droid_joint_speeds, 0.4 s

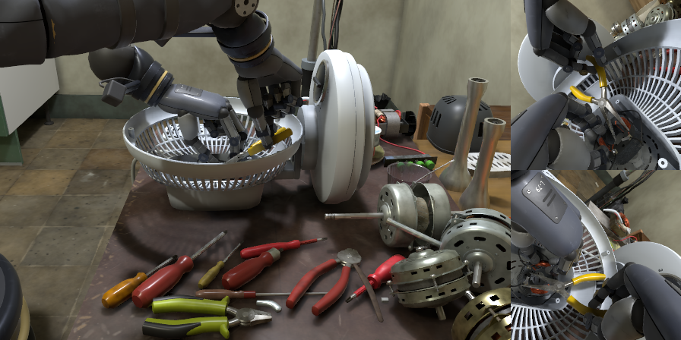R joints 82 9 -80 49 86 -58 -39, 706 -3 122, 20 -16 -97, 32 94 -9, 0, tips 17 38 123, 17 58 125, 7 45 63, -10 43 56, -22 42 51. L joints 78 27 -101 96 -161 64 -90, 635 62 55, 31 0 -95, -95 6 -31, 13, tips 16 -34 123, 24 -62 125, 6 -62 124, -10 -40 65, -22 -39 59. Torso joints 352. Camera 666 -646 396, 3 89 -45, 100 -2 2

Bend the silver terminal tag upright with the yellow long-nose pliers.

[0.00, 0.00, 0.00, 0.00, 0.00, 0.00, 0.00, 1.00, 0.000, 0.000, 0.000, 0.000, 0.000, 0.000, 0.000, 0.000, 0.000, 0.000, 0.000, 0.000, 0.000, 0.000, 0.000, 0.21, -0.06, -0.36, 0.06, -0.12, -0.01, 0.31, 0.89, 0.000, 0.003, 0.002, -0.001, 0.004, -0.001, 0.001, 0.004, 0.002, 0.000, 0.000, 0.003, 0.000, 0.001, 0.002, 0.000]
